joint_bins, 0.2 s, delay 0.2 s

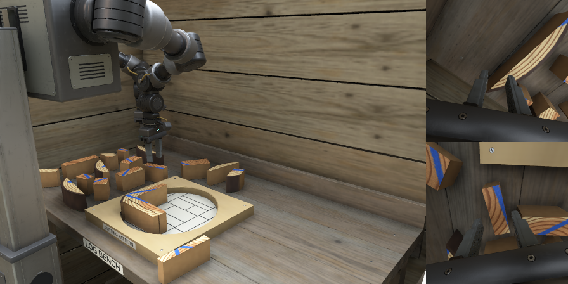R joints 76 -11 -116 72 -64 -6 78, 452 49 99, 0 0 -100, -99 -13 0, 46. L joints 83 16 -127 59 -52 13 -111, 616 258 109, 0 0 -100, -94 -34 0, 29. Torso joints 945. Base. Camera -500 -913 556, 78 56 -29, 58 -81 -1

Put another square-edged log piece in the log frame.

125 127 126 123 130 128 125 107 128 128 128 128 128 128 128 67 128 128 128 128
